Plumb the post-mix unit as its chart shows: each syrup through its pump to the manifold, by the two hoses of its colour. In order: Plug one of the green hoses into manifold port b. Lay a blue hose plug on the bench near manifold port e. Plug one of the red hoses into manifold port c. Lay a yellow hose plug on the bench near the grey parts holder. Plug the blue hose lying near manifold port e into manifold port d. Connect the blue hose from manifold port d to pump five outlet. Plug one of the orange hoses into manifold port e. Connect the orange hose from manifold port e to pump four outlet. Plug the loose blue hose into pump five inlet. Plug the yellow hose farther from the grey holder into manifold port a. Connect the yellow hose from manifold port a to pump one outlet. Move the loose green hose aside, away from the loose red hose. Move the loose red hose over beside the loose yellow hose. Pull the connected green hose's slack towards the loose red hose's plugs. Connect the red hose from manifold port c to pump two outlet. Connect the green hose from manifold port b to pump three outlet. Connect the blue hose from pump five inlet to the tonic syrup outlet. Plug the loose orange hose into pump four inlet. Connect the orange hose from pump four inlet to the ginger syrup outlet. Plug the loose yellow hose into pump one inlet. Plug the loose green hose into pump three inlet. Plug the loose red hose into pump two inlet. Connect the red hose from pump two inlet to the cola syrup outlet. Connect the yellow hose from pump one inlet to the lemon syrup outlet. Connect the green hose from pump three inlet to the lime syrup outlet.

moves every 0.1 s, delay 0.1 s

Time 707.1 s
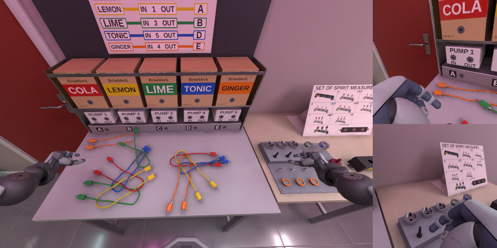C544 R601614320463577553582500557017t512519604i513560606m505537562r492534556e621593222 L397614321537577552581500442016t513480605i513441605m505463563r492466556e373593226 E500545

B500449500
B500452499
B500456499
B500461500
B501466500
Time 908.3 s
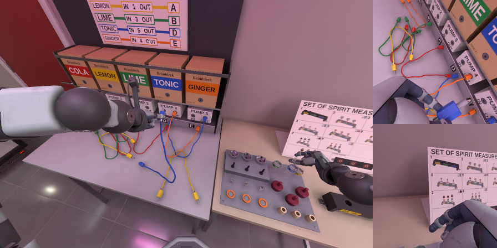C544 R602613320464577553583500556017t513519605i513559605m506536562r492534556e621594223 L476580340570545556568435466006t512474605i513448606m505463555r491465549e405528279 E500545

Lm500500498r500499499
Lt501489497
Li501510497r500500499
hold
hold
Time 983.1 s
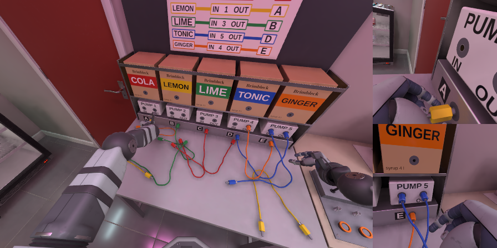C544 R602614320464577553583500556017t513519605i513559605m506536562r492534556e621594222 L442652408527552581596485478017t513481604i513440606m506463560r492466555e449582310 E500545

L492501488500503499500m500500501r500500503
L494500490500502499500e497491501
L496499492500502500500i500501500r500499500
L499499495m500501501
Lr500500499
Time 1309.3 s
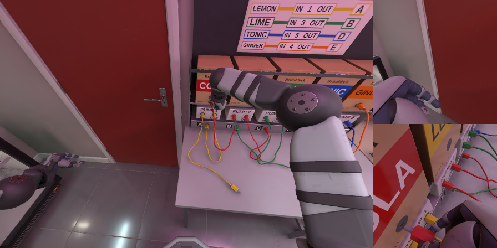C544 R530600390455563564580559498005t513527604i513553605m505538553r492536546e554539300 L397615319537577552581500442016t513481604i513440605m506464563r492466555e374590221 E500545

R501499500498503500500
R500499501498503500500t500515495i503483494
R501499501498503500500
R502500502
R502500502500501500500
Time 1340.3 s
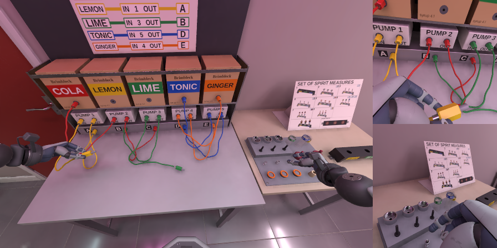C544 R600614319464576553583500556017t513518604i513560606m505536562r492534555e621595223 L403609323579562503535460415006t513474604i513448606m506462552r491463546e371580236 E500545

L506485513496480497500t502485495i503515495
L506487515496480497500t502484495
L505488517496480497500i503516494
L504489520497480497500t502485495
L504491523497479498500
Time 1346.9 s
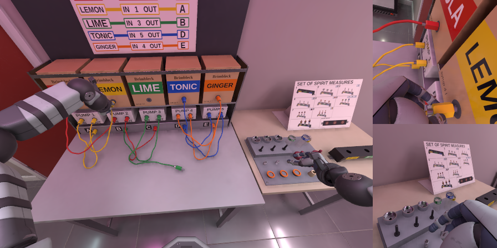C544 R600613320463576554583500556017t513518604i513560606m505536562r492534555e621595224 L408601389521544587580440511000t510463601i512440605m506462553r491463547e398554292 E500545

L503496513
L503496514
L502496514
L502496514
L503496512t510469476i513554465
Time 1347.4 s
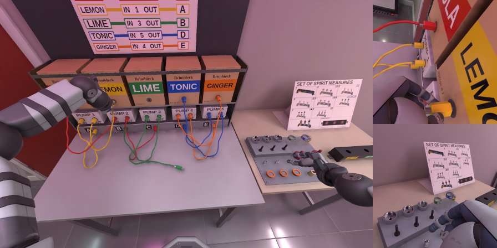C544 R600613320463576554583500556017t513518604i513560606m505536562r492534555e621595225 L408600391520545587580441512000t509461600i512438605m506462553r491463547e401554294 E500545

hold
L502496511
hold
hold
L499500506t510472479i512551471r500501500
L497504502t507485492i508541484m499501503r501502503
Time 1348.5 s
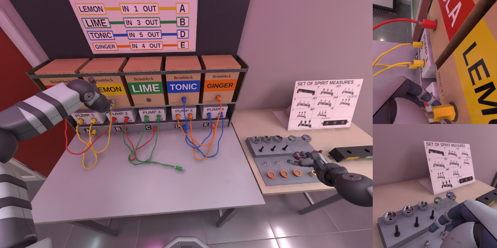C544 R600614319463576553583500556017t513518604i513560606m505536562r492534555e621595223 L407602389521543588579440510011t512477604i513442605m505464560r492468552e398554290 E500545

L501490483497503500500t500501500
L504486474495506500500t500498500m500500501
L508484469494509500500r500500499
L518490470495514502500r500500498
L527499475496519503500
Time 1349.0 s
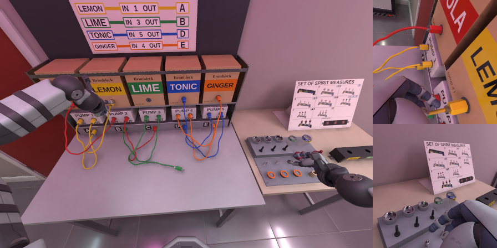C544 R600614319463576553583500556017t513518604i513560606m505536562r492534555e621595223 L409597379528549583580441508017t513482605i513440605m505464562r491466558e393551284 E500545

L530505479497521504500e489506490
L528508482498521504500r500501499
L525510484499521504500
L524510484500521504500
L522511483501521503500
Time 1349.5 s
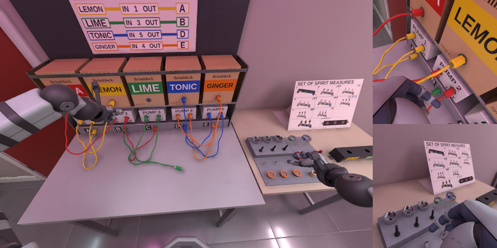C544 R600614319463576553583500556017t513518604i513560606m505536562r492534555e621595223 L424600368552555565582447480017t513481605i513440605m505464563r491466556e387553278 E500545

L522512484501521503500
L521512485501521503500
L521512485502521504500
L521512485502521504500
L522512484502521503500
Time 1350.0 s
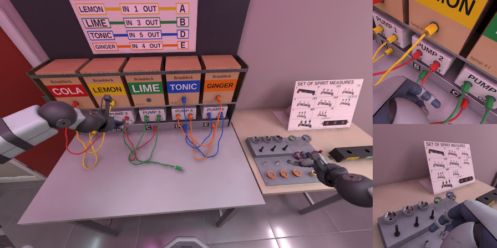C544 R600614319463576553583500556017t513518604i513560606m505536562r492534555e621595223 L437606359569558542571453448017t513481605i513440605m505464563r491467555e382558273 E500545

L522512484502521502500
L521512485503521502500
L521512485503521503500
L522512485503521503500
L523512485504521502500
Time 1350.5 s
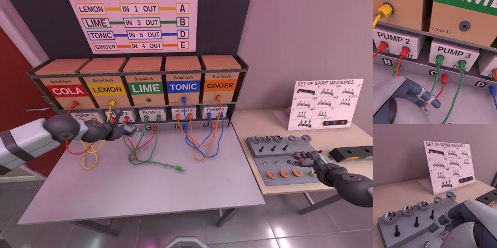C544 R600614319463576553583500556017t513518604i513560606m505536562r492534555e621595223 L449613350577561515548459422017t513481605i513440605m505464563r491467555e381561272 E500545

L523512485504520501500e502508505
L522513485503520501500e503508507
L522515485503521501500e505508510
L521518486504521501500
L521523486504521501500
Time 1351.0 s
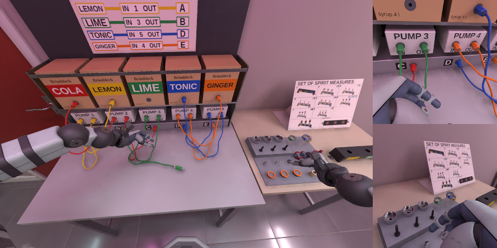C544 R600613319463576553583500556017t513518604i513560606m505536562r492534555e621595223 L462620341576564489515466407017t513481605i513440605m505464563r491467555e381565274 E500545

L519531487504520501500
L517537489504519500500
L514541490504518499500
L512541491503516500500
L509533493502511500500
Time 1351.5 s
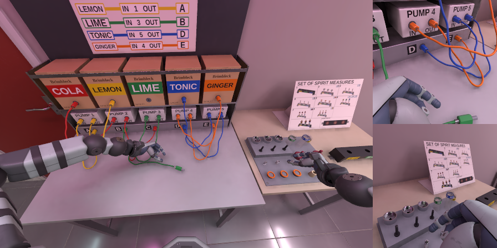C544 R600614319463576553583500556017t513518604i513560606m505536562r492534555e621595223 L471638334568566467480473406017t513481605i513440605m505464563r491467555e386571283 E500545

L506522495502507499500
L502511497501504500500
L500503498
hold
hold
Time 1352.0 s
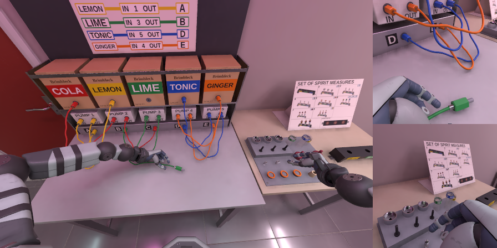C544 R600614319463576553583500556017t513518604i513560606m505536562r492534555e621595223 L474649332563567460468475409017t513481605i513440605m505464563r491467555e390576287 E500545

hold
hold
L500499500
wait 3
L508501500
L517503501501501500500e510507510
L524505502
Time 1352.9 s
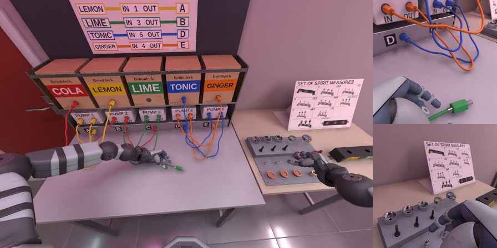C544 R600613319463576553583500556017t513518604i513560606m505536562r492534555e621595223 L477649333563567460468475409017t513481605i513440605m505464563r491467555e391576288 E500545

L525507502501501500500
L518509501501501500500
L508513500
L502514499
L500513499500500500500
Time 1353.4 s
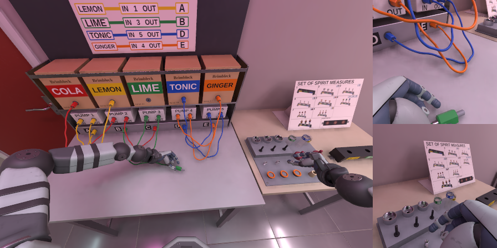C544 R600614319463576553583500556017t513518604i513560606m505536562r492534555e621595223 L486655334562567459466476409017t513481605i513440605m505464563r491467555e398580294 E500545

L499510499
L499506499
L499504499
L499503498
Li499498501
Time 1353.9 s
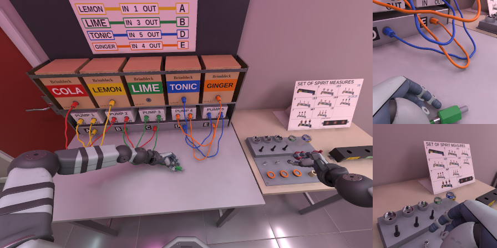C544 R600614319463576554583500556017t513518604i513560606m505536562r492534555e621595223 L486658334562567460466477409015t513481605i514442605m505464563r491467555e399583295 E500545

hold
Lt500498500i499499501
Lt499494500i499502500
Li499504500
Lt499495500i499504500
Lt500495500i500504500
Lt500499500i499500500
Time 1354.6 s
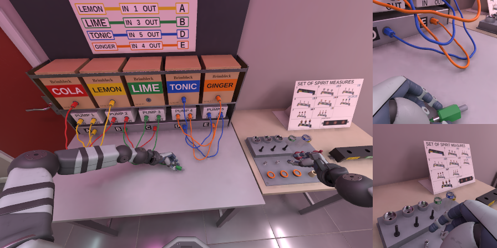C544 R600614319463576553583500556017t513518604i513560606m505536562r492534555e621595223 L486658334562567460466477409008t512476605i513446605m505464563r491467555e399583295 E500545

Lt501487496i501511496m500500498r500500499
Lt503475490i504523490m500500497r500500498
L499501497t504468484i506529485r500500497
L499496497m500500497
L499489498500500500500i506529485m500500497r500500498
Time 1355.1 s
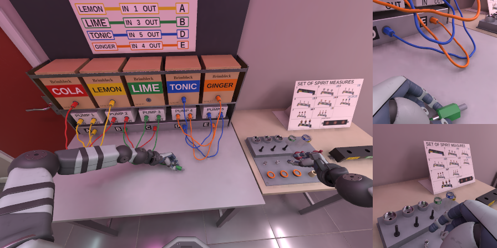C544 R600614319463576553583500556017t513518604i513560606m505536562r492534555e621595223 L486658334562567460466477409004t513473604i513448604m505464560r491467553e399583295 E500545

L499482499t503473487i505527487r500500498
L499480498501500499500t502480492i504520492m500500497r500500498
L500483498t501487496i502514495r500500498
L499488499m500500497r500499498
L499494499t503486496r500499498
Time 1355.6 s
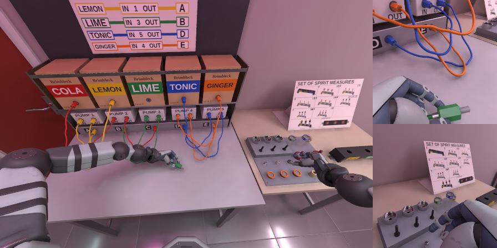C544 R600613319463576553583500556017t513518604i513560606m505536562r492534555e621595223 L486651333562567460466477409004t511472604i517448605m505464556r491467550e397578294 E500545

Lt503485495m500499498r500499498
hold
hold
L496488494501495502500m500499499r500499499
L493477490502489503500
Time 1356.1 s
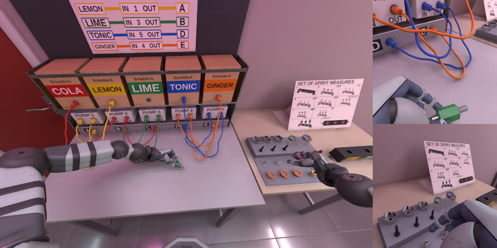C544 R600614319463576553583500556017t513518604i513560606m505536562r492534555e621595223 L486649333562567460466477409005t511473604i513448605m506463553r491465548e397577293 E500545

L489469487502484504500e483486483
L487466487501481504500
L487466490499479504500t503483494i503516494r500499500
L487468494497479502500t504480493i504519493
L487471497496479501500t504477491i504522491
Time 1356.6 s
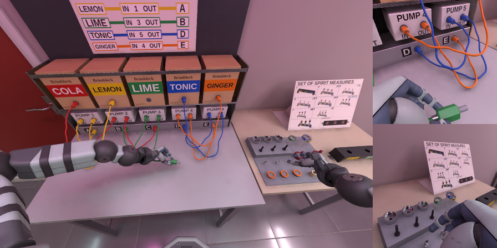C544 R600613319463576554583500556017t513518604i513560606m505536562r492534555e621595223 L481634329566572481496477403006t511473604i513448605m506462553r491464547e389568286 E500545

L487473499496479500500t505474489i503525489
L487475500496480498500t507472487i502527486
L487476501495480497500t508473488i504526487
L486477502495479497500t507476490i504523490
L487477503496479497500t506484494i502515494r500500499
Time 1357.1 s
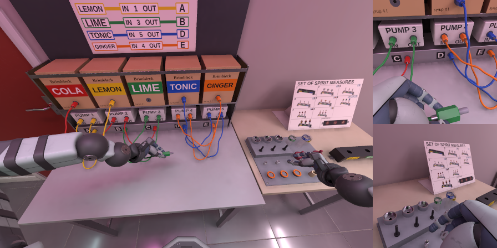C544 R600613319463576553583500556017t513518604i513560606m505536562r492534555e621595223 L474620330571570502532470410005t509473604i513448605m506462552r491463547e389557282 E500545

L488478504496480496500t506487495i501513495
L488479504496480495500t506487496e507485500
L487480507496479495500t504485495
L487481509497479496500
L487483513497479496500
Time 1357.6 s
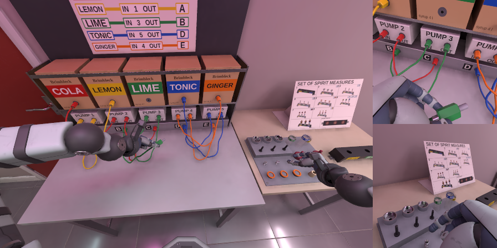C544 R600614319463576553583500556017t513518604i513560606m505536562r492534555e621595223 L467608334571566524561460431006t513474604i513448605m506462552r491463546e392548281 E500545

L487485516497479495500
L487487521497480495500
L487490526497480496500e518486507
L487493533497479496500e521487510
L487495538498479496500
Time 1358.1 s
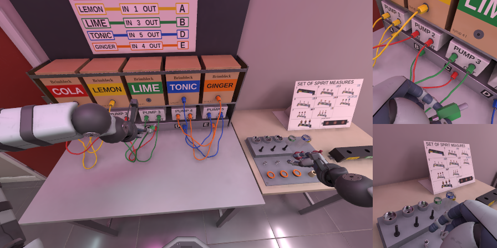C544 R600614319463576553583500556017t513518604i513560606m505536562r492534555e621595223 L460601345562563547578451461006t512473604i513448605m506462552r491463546e399540283 E500545

L487496540498480496500
L486497540498480496500t502482494i503518493r500500501e526497517
L487498540498481495500t502483495i503516494e529496516
L488499539499483496500t502480493i503519492
L491502534500489497500t503477491i504522490
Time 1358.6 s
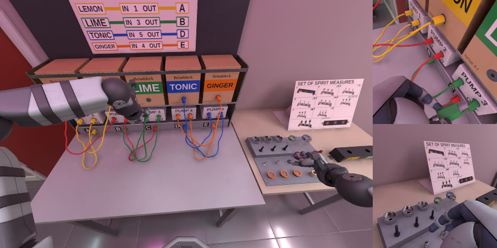C544 R600614319463576553583500556017t513518604i513560606m505536562r492534555e621595223 L453599368546561564582443495006t512473604i513448605m506462552r491463547e413537291 E500545

L494504528501494499500t504474489i505525488
L496505520t504471487i505528486
L498503513t504473488i505526488
L498501505t504481493i503519493r500500499
L499500500t504485495i501514495
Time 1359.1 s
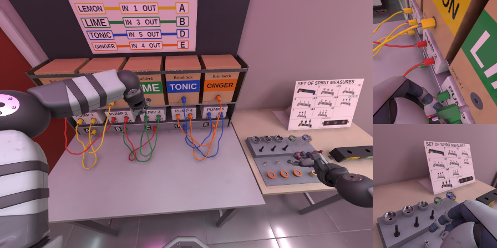C544 R600614319463576553583500556017t513518604i513560606m505536562r492534555e621595223 L451601382540560569581441504005t510473604i514449605m506462552r491463547e421540297 E500545

Lt505485495
Lt505486496i500514495
Li502513495
Lr500500501
hold
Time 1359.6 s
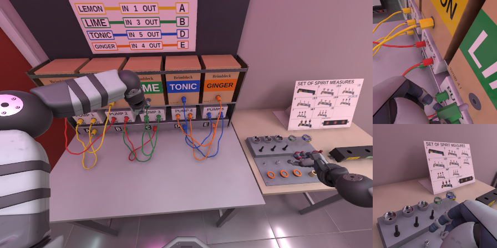C544 R600613319463576553583500556017t513518604i513560606m505536562r492534555e621595223 L451601383540560569581442504006t512474605i513448605m506462552r491464546e422540298 E500545

Lt502484494i502514495
hold
hold
hold
hold
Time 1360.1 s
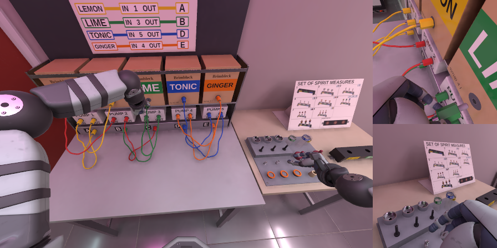C544 R600613319463576553583500556017t513518604i513560606m505536562r492534555e621595223 L451601383540560569581442504006t511474604i513448605m506462552r491463547e422540298 E500545

hold
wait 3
L498500498
L498500499499500499500
L498499501497499499500
L499499503496499500500
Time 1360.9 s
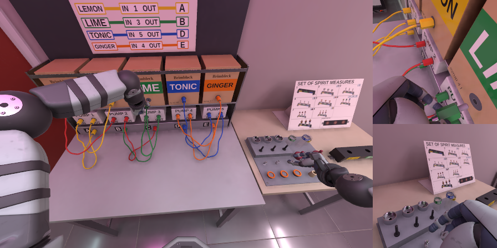C544 R600613319463576553583500556017t513518604i513560606m505536562r492534555e621595223 L450601383540560569581441504006t511473604i513448605m506462552r491463547e421540298 E500545

L499500505494499500500
L499500506493499500500
L499499504495499500500
L499498503497499499500
L498499502
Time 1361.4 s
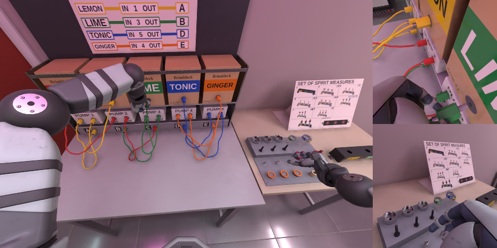C544 R600614319463576553583500556017t513518604i513560606m505536562r492534555e621595223 L450602386539567564581442512006t511473604i513448605m506462552r491463547e429541300 E500545

L498499503
L499500503502499500500
L499500502504497501500
L499500501506496501500
L499499501507495500500
